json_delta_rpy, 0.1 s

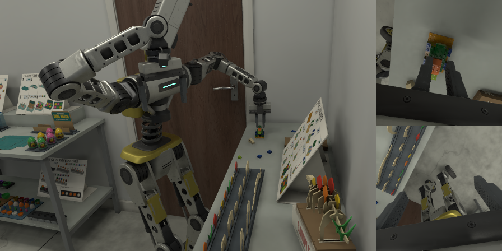R 340 -259 418, 0 0 -100, -41 -91 0, 110. L 231 532 59, 0 0 -100, 91 42 1, 22. Base. Camera 950 -854 651, -62 70 -34, 77 63 -10

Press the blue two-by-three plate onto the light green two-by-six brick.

{"left": {"position": {"x": 14.3, "y": 13.0, "z": 2.3}, "rotation": {"roll": 0.0, "pitch": 0.0, "yaw": 5.2}, "grip": 0.23}}
